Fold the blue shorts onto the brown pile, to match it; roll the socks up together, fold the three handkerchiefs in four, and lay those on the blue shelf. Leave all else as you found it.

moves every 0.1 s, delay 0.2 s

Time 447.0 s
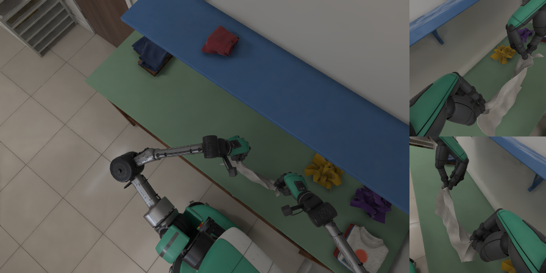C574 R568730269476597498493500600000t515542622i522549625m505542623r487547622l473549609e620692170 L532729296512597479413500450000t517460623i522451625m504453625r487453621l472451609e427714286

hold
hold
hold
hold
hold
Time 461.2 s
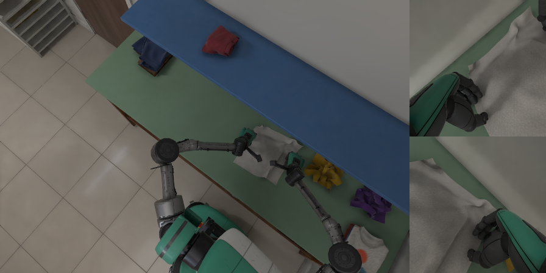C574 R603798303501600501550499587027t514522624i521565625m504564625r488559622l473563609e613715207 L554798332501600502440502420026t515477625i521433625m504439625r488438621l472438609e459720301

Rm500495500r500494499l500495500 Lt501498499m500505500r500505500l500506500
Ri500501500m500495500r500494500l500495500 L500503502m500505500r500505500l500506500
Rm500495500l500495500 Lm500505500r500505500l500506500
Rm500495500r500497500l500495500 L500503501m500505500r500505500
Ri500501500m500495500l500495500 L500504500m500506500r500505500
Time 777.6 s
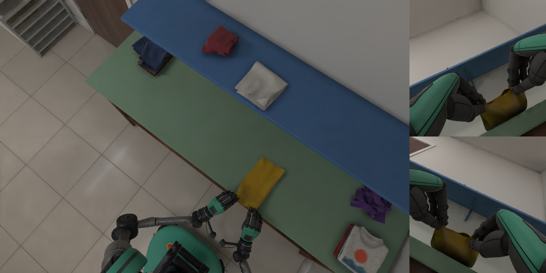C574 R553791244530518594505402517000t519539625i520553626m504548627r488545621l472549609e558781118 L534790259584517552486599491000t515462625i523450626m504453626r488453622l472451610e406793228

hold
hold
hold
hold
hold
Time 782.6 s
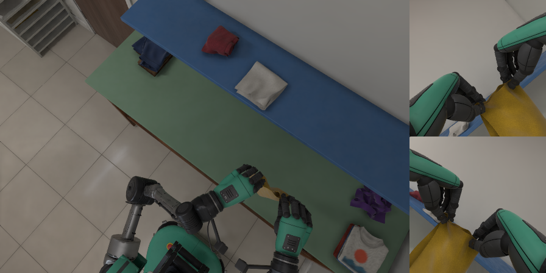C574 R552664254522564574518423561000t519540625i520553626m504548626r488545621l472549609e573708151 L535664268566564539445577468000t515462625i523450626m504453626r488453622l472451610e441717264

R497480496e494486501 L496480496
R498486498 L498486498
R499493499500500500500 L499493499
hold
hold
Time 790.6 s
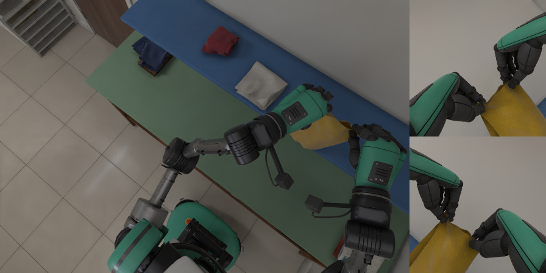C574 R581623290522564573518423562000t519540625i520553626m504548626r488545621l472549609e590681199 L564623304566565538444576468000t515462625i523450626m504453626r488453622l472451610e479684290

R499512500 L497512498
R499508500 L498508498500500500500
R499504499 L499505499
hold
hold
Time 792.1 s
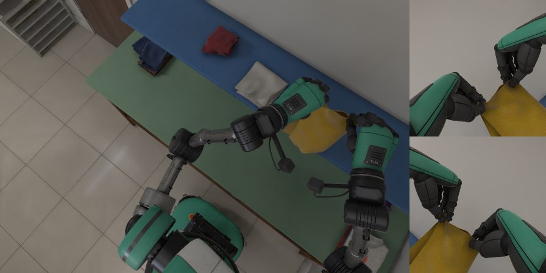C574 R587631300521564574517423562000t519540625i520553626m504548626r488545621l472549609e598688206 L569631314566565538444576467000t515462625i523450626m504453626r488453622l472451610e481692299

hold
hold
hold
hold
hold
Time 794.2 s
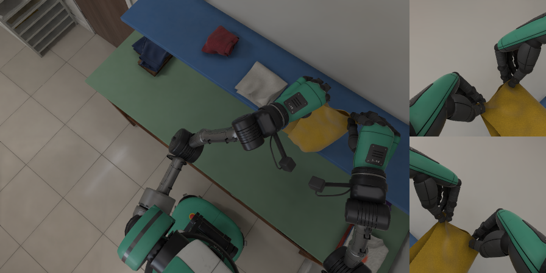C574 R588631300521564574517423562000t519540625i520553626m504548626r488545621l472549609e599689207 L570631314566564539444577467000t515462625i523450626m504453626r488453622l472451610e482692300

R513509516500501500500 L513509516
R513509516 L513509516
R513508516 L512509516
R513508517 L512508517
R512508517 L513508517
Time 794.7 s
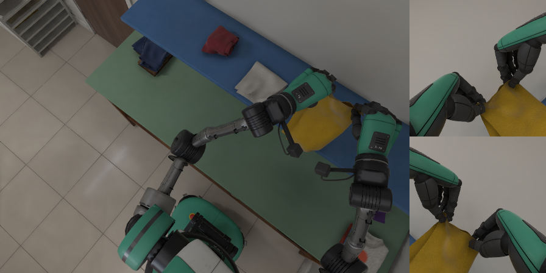C574 R595636309521564574518423562000t519540625i520553626m504548626r488545621l472549609e598691208 L577636323566565538444576468000t515462625i523450626m504453626r488453622l472451610e483694299

R512509517 L513509517
R513509516 L512509517
R513509516 L512509517
R512509516 L513509516
R512509516 L513510516e499498500
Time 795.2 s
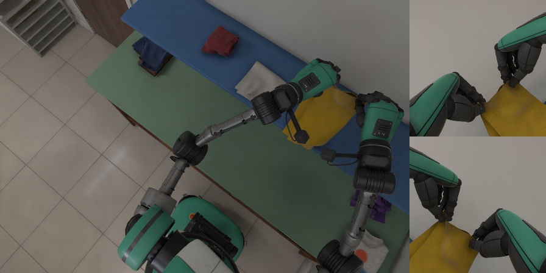C574 R602641318521564574518423562000t519540625i520553626m504548626r488545621l472549609e595692211 L584641333566565538444576468000t515462625i523450626m504453626r488453622l472451610e486695298

R512509516500500500500 L512510516e496494502
R512510516 L511509517e498494501
R512510516 L511509516
R512511516 L512511515
R512510515 L512511515
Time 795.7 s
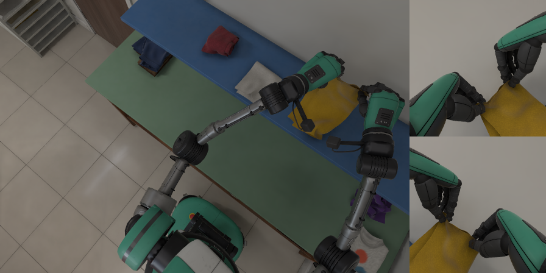C574 R608646326521565573518424562000t519540625i520553626m504548626r488545621l472549609e594692213 L590646340566565538444576468000t515462625i523450626m504453626r488453622l472451610e485693298

R512512515 L512512516
R512512515 L511512515
R510511514 L510511513
R508509511 L508509511
R506508508 L507507508
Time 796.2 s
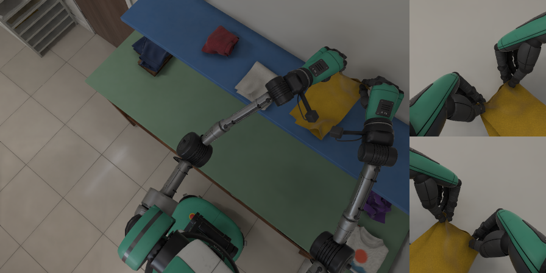C574 R615652334521564574518424562000t519540625i520553626m504548626r488545621l472549609e591691216 L596652348566565538444576468000t515462625i523450626m504453626r488453622l472451610e489692296

R504505505 L504505506
R503502502 L502503503
R501500500
hold
hold
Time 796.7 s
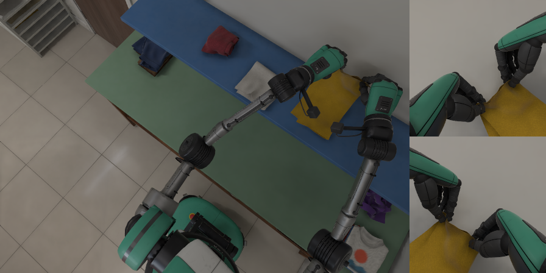C574 R617655337521564574518423562000t519540625i520553626m504548626r488545621l472549609e589690218 L599655352566564538444576468000t515462625i523450626m504453626r488453622l472451610e491691295

R501502502 L501502502
R503506504 L503505504
R505510506501500500500 L505509505501500499500
R505513506 L505513506
R504515505501500500500 L504515505501499499500
R503516503501500499500 L503515503
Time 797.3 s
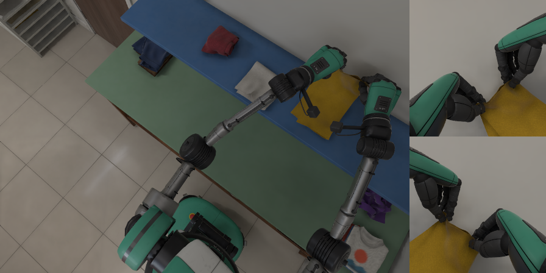C574 R619659339521564574518423561000t519540625i520553626m504548626r488545621l472549609e588691219 L601659354567564539445577468000t515462625i523450626m504453626r488453622l472451610e492692294

R501516500 L501517500501500498500
R499517499501500500500 L499517499
R498516498502499500500 L498517498
R498516497 L498515498500500499500
R497512495 L496512495
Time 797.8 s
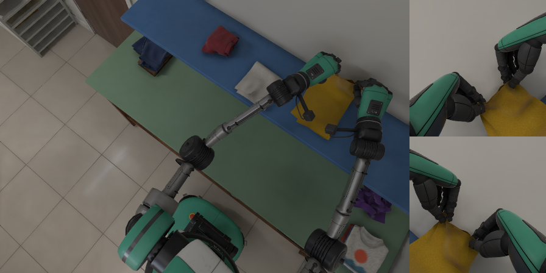C574 R620667340522562575517422560000t519540625i520553626m504548626r488545621l472549609e589697218 L601667354568562540447579469000t515462625i523450626m504453626r488453622l472451610e491698295

R494509492501500500500 L494509492
R491507488e508515488 L491507488501500499500
R489507486501500500500 L489507486
R489506485 L489506485
R489506485501500500500 L489505485
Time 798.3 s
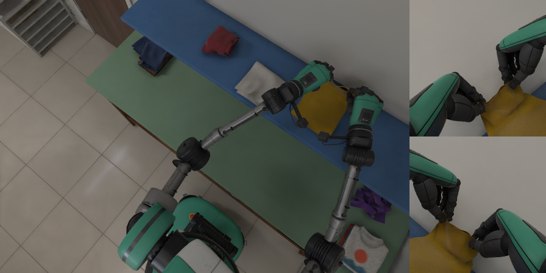C574 R616673336522561576517420558000t519540625i520553626m504548626r488545621l472549609e592707213 L598673350569560541448580470000t515462625i523450626m504453626r488453622l472451610e486709296

R490505486 L490506486500501499500
R489505487501500500500 L490506486501501499500e487513502
R490505487 L490506487501500499500
R490506487501500499500 L490505487
R490505487 L490505487500500499500
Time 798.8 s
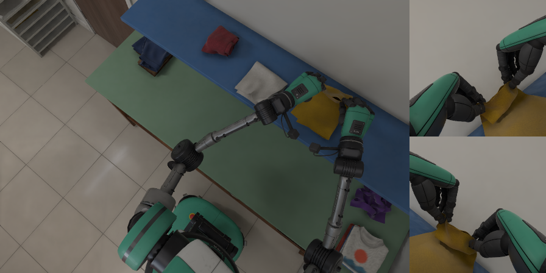C574 R611676329522559577517419557000t519540625i520553626m504548626r488545621l472549609e594715207 L592676343570559541449581471000t515462625i523450626m504453626r488453622l472451610e480717296

R490505487501499500500 L490505487
R490505487501499500500 L490505487501500499500
R490505487501500500500 L491505487
R490505487501500500500 L490505487501500499500
R490505487502500500500 L490505487
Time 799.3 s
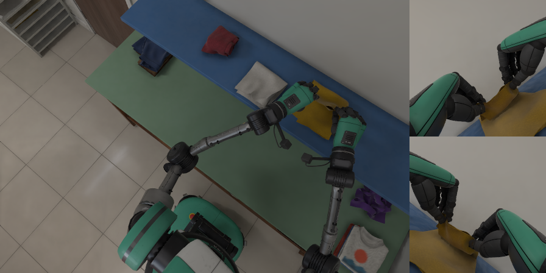C574 R606678322523557579516418555000t519540625i520553626m504548626r488545621l472549609e594721202 L587678336571557542451582471000t515462625i523450626m504453626r488453622l472451610e475723295

R490505487 L490505487501501498500
R490505487501500499500 L491506486
R490505487501500499500 L490507487501500499500
R491506487502500500500 L490506487501500499500
R491505488 L491505488
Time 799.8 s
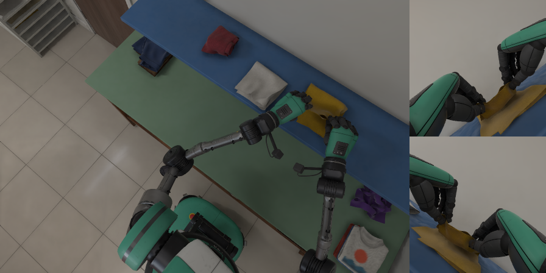C574 R601681316523555580515417553000t519540625i520553626m504548626r488545621l472549609e594726198 L583681330572555542452584473000t515462625i523450626m504453626r488453622l472451610e471729294

R492505490501500500500 L493504490500500499500
R494503493501500499500 L495503493500500499500
R496503495 L496502495
L498501497
hold
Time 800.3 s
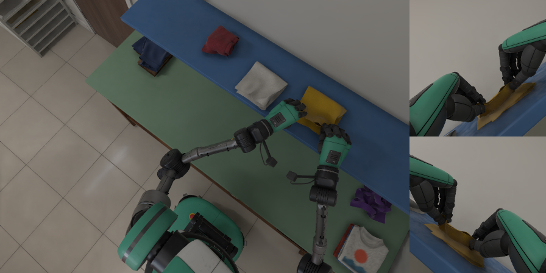C574 R597683311524553581514415551000t519540625i520553626m504548626r488545621l472549609e593732194 L579683325573553542454585474000t515462625i523450626m504453626r488453622l472451610e467734291

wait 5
R501500499 L500500500
R502500498 L500501500
R502501498 L500502500
R502501498
R502501499 L499501501
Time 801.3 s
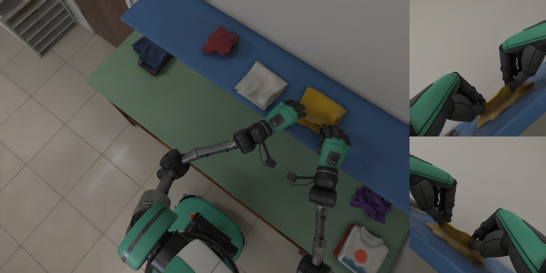C574 R597684310524553581514415551000t519540625i520553626m504548626r488545621l472549609e593732193 L579684325573553542454585473000t515462625i523450626m504453626r488453622l472451610e467734291

R502501499 L499501501
R502501499
hold
hold
hold
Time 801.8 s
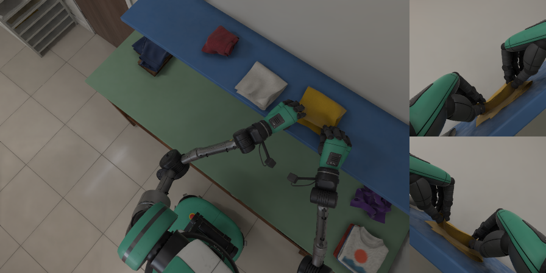C574 R598685310524553581514415551000t519540625i520553626m504547626r488545621l472549609e593732192 L579684325574553542454585474000t515462625i523450626m504453626r488453622l472451610e467735291

R500498499i500487495m501495497 Lm500505496r500499500
Rt497512495i501493497m500500498r499505501l499505501 L499499501t501486495i498505498m500499498r499495501l499496500
R500497499499500501500t496498498i501505499m500511499r499511501l499513501 L499497501t501500498i499493500m500489499r500490500l499489501
R501496499t496488499i500513499m500516499r499520501l500518500 L499496500500500501500t500510499i499490499m500486500r499479502l500484500
R501496499t495486500i500515500m501516500r500516500l501514500 L499496500499500501500t500513499i499484500m501483500r500484501
R500496499499499500500i500510500r500511500 L500497499499500501500t500512500i499487499r500492499l501494499
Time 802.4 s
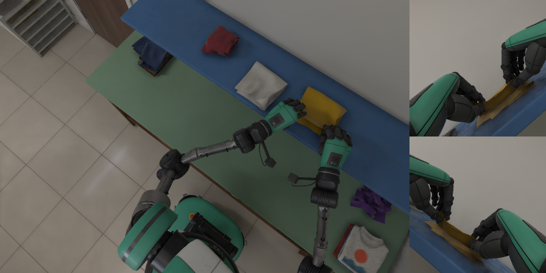C574 R598684310523554581515416552000t518539624i521555626m504554625r487552622l471557610e593732192 L579684326573553542454585473000t515461624i522447626m504447625r487446622l471444610e467735291

Rt499496500i500503500m500504500l501503500 L500497500t500505500i499493500m500495500r501498498l500495499
R500497500499500500500 L500497500500500501500i500499500r500499499l500496500
R500498500i500499500
R499498500499500501500 L499499499500500501500
hold
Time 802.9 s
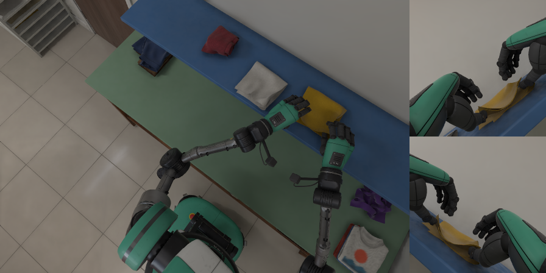C574 R599682310523555580515417553025t515527624i521567625m504567625r487567622l473569609e594730192 L578682326572555542453584473025t515474624i521433625m504434625r488433622l472431609e468733292

hold
L500499500
hold
R500499499
R498499497 L498500497
R496499494 L495499494499500500500
R493500490499500499500 L492499490499500501500
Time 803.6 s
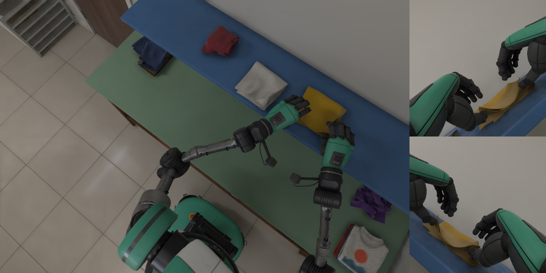C574 R598682309522556580516417554025t515527624i521566625m504567625r487567622l473569609e595730193 L578682325572555542452583473025t515474624i521433625m504434625r487433622l472431609e468733292

R490500487e503501492 L491499487
R489499486499501500500e503501492 L490499486499500501500
R489499486e501502494 L490498486499500501500
R490499486499500500500 L490498486
R490499486 L489499486
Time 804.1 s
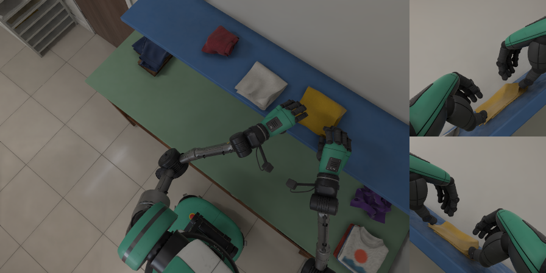C574 R595682304523556579515417554025t515527624i521566625m504567625r487567622l473569609e595731190 L574682321571557541451582471025t515474624i521433625m504434625r487433622l472431609e466734292

R490498486 L489498486
R489498486 L489497486
R489497486 L490497487
R490498487 L490498487
R490498487 L490498487e494500501
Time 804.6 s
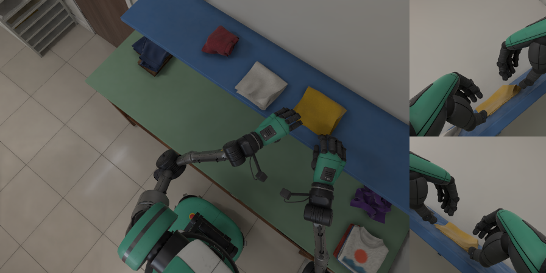C574 R589682297523557579515418555025t515527624i521566625m504567625r487567622l473569609e595732187 L569681313571557541451582471025t515474624i521433625m504434625r487433622l472431609e463736291

R490498486499500500500 L489498486500500501500
R490497486 L489498486499500502500
R490497486498500501500 L489498487
R491498485498500501500 L489497487499500502500
R492498485498500501500 L489498488499500502500
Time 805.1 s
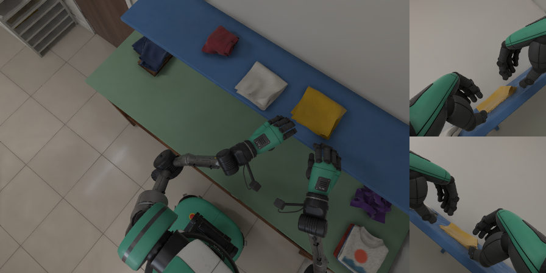C574 R584681290523558578515418555025t515527624i521566625m504567625r487567622l473569609e596733184 L563681307570558541450581471025t515474624i521433625m504434625r487433622l472431609e461736291

R492499487498500500500 L489498488499500502500
R493499489498500500500 L491499490499500502500
R495498491498500500500 L493499493
R497499494 L495499495499500501500
R498499497
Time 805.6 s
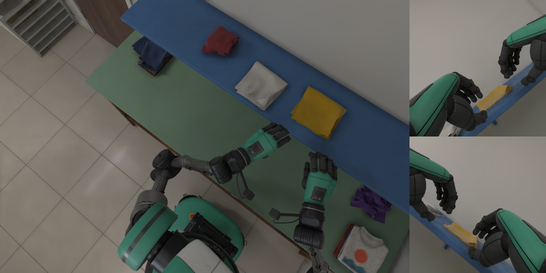C574 R579680283523560577516420558025t515527624i521566625m504567625r487567622l473569609e597733183 L558680301569561540447579469025t515474624i521433625m504434625r487433622l472431609e460736292

L499499499
hold
hold
B499498500
B495491500
B489481499
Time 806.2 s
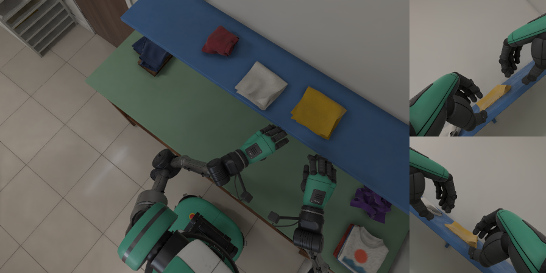C574 R579680282523561576516421559025t515527624i521566625m504567625r487567622l473569609e597732182 L556680299568562540447579469025t515474624i521433625m504434625r487433622l472431609e460736292

B483472499
B479466499
B477463499
B478463499
B480466499
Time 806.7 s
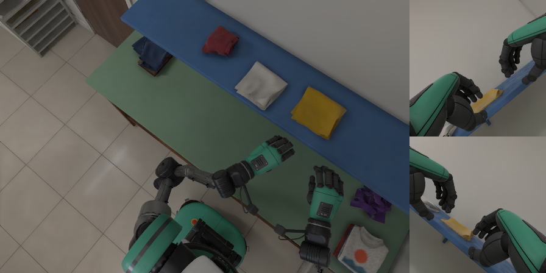C574 R584680268523561576517421559025t515527624i521566625m504567625r487567622l473569609e603732166 L562680285568562539447579469025t515474624i521433625m504434625r487433622l472431609e466736276

B483472499
B488480499
hold
hold
hold
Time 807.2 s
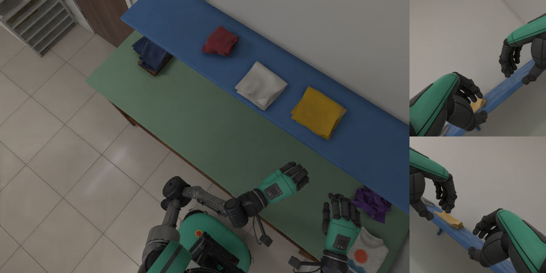C574 R591680252523561576517421559025t515527624i521566625m504567625r487567622l473569609e608732153 L568679270568562539446579469025t515474624i521433625m504434625r487433622l472431609e471736264

hold
hold
hold
R501501498 L501501498
R500507501e498510503 L500507502e503509498
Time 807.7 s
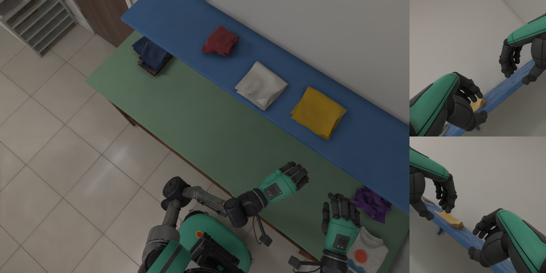C574 R590680253523561576517421559025t515527624i521566625m504567625r487567622l473569609e608732153 L568680271568562539447579469025t515474624i521433625m504434625r487433622l472431609e471736263

R500514503e496520507 L500514503e507519498
R500522503e496529510 L500522502e509527499
R501526501e497531508 L501526501e507530499
R501529500e497533506 L501529500e505532499
R501526500500500500500e498531506 L501527500499500500500e506530500
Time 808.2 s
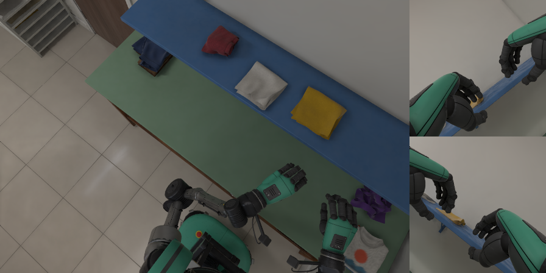C574 R590685253523561576517421559025t515527624i521566625m504567625r487567622l473569609e607739154 L568685270568562539447579469025t515474624i521433625m504434625r487433622l472431609e473742262

R500523500e500528508 L500524500e508527501
R499521500e501526509 L499521500500500500500e509525503
R499522500e501527509 L500522500e508526503
R500521500e501526510 L500521500e509526504
R501521500e502526510 L500520500e510525504
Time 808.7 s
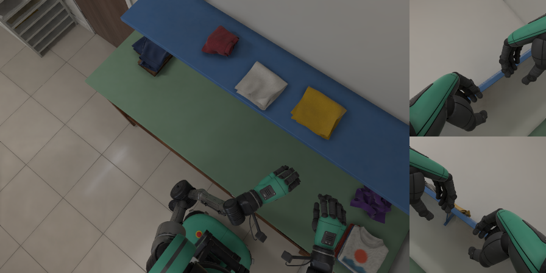C574 R591699253523562575517421559025t515527624i521566625m504567625r487567622l473569609e606755158 L569699271568562538446578468025t515474624i521433625m504434625r487433622l472431609e476758263

R500521499e502526511 L499520500e510526504
R499520499e502526512 L500521499e511526504
R499518499e502525515 L499518499e513524505
R499512499e504521519 L499512498501500500500e518520508
R498505498e502513515 Le515512506
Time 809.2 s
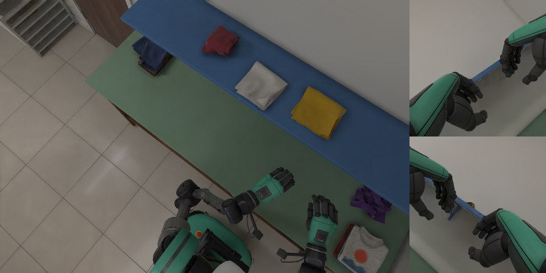C574 R591711253523562575517421559025t515527624i521566625m504567625r487567622l473569609e607769163 L569711271568562539446578468025t515474624i521433625m504434625r487433622l472431609e481772264

R499500498 L499499498
R499497498
hold
hold
R502503502t500499500i500501500m500501500r500501500l500502500 L501503502t500501500i500499500m500499500r500499500l500499500
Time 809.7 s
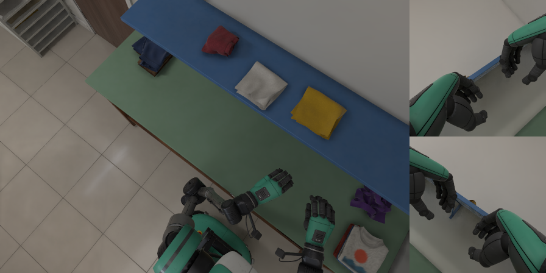C574 R590713252523561576517421559025t515527624i521566625m504567625r487567622l473569609e608775169 L568713270568562539446579469025t515474624i521434625m504434625r487433622l472431609e487777267

R508507503499501501500t500493500i500507500m500507500r500507500l500507500 L500506507499499501500t500506500i500493500m500493500r500493500l500493500
R516512503497503501500t500488500i500512500m500512500r500512500l500512500 L499509512499499502500t500512500i500488500m500488500r500488500l500488500
R525519505495504502500t500484500i500516500m500516500r501513500l500515500 L497514519498499503500t500516500i500484500m500484500r500484500l500485500
R532524507493505503500t500483500i500517500m500517500r501515500l500515499 L497518523497498505500
R536527508492506504500t500482500i500517500m500517500r500518500l500514497 L495520524497497505500l500494499
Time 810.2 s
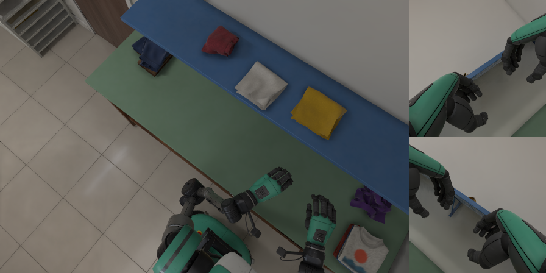C574 R593716253524563574519422560038t515521624i521573626m504573625r487574622l472576610e608776166 L568715272567563539446578468037t515479624i521427626m504427625r487426622l472424610e485778266

R538527507492506503500t501482500i500517500m500517500r500519500l500513495 L493519522497498505500
R538526506491505503500t501483498i500513499m500516500r500515500l500512494 L491519520497498505500
R538525505491504504500i500508499m500511500r500509499l500510495 L490518518497498505500
R539525504491504504500t500495499i500505499r500506499 L490518516497499505500
R540525504491504504500 L490518516497499505500
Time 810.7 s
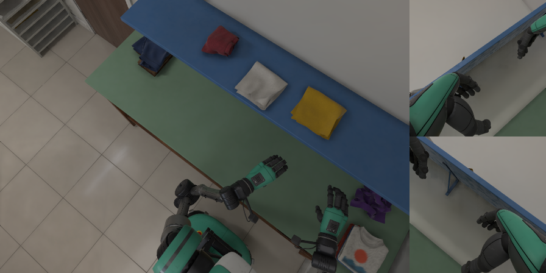C574 R612729256526574562529432568093t515493624i521601626m504601625r488601622l472599605e609777159 L565725284560570538440571462060t515491624i521416626m504416625r487415622l472413609e476780265

R540524504491503504500 L489517515497498504500
R540523504491504504500 L489517514497498504500
R540524503491504504500 L489517514497498505500
R539524503491504504500 L488518514497499505500
R540524504491504504500 L488518514497499505500
